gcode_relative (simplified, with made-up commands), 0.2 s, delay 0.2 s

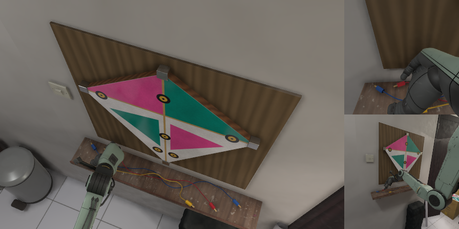R 652 74 914, 23 56 -80, 92 -40 -2, 44, tips 19 10 149, 20 93 150, 8 52 90, -13 48 80. Camera 204 -341 2106, 50 14 -85, 26 -97 0

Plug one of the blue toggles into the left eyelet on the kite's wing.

G91 G1 X2.3 Y3.2 Z-4.3 A0.5 B0.0 C-0.4 S33.4
M100 (thumb) 0.0 2.5 0.0
M100 (index) 0.1 -2.8 0.0
